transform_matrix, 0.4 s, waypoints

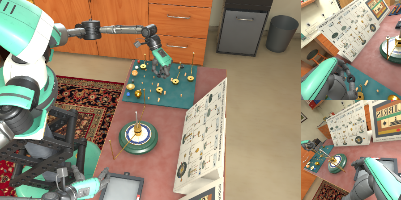R 296 -336 924, -9 88 -48, 96 -5 -27, 96, tips 15 -12 123, 21 106 124, 4 106 125, -13 107 122, -28 104 102. L 588 154 892, -14 -14 -98, -71 70 0, 8, tips 18 -30 106, 18 -62 108, 6 -44 67, -10 -41 60, -21 -40 54. Base. Camera 493 -870 1869, 3 67 -74, 100 -7 -2
right matrix: 0.260 0.962 -0.085 0.296 0.480 -0.052 0.876 -0.336 0.838 -0.269 -0.475 0.924; gripper: 0.096; thumb: 0.015 -0.012 0.123; index: 0.021 0.106 0.124; middle: 0.004 0.106 0.125; ring: -0.013 0.107 0.122; little: -0.028 0.104 0.102
left matrix: -0.687 -0.714 -0.136 0.588 -0.699 0.700 -0.144 0.154 0.197 -0.004 -0.980 0.892; gripper: 0.008; thumb: 0.018 -0.030 0.106; index: 0.018 -0.062 0.108; middle: 0.006 -0.044 0.067; ring: -0.010 -0.041 0.060; little: -0.021 -0.040 0.054
base: 0.000 0.000 0.000

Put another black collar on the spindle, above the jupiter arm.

right matrix: 0.261 0.962 -0.085 0.296 0.480 -0.053 0.876 -0.336 0.838 -0.269 -0.475 0.923
left matrix: -0.687 -0.713 -0.136 0.566 -0.698 0.701 -0.146 0.072 0.199 -0.005 -0.980 0.937; gripper: 0.006; thumb: 0.018 -0.031 0.106; index: 0.018 -0.060 0.107; middle: 0.006 -0.044 0.068; little: -0.021 -0.040 0.055
